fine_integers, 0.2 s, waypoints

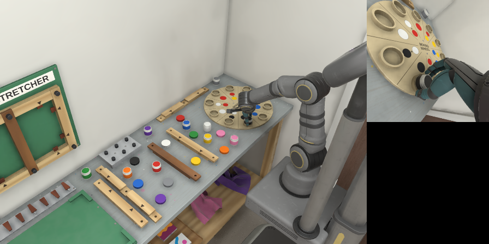R 407 -132 27, -15 -9 -98, 53 -85 0, 45, tips 12 10 105, 18 68 105, 3 68 106. Base. Camera -206 893 1019, 54 -53 -65, -71 -70 -1
40667,-13226,2746,29633,8529,-2619,4538,1242,1027,10456,1774,6804,10535,296,6847,10555,0,0,0

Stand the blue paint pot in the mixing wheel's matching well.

41781,-12152,5655,29642,8607,-2404,4899,1242,826,10456,1774,7003,10535,296,7046,10555,0,0,0
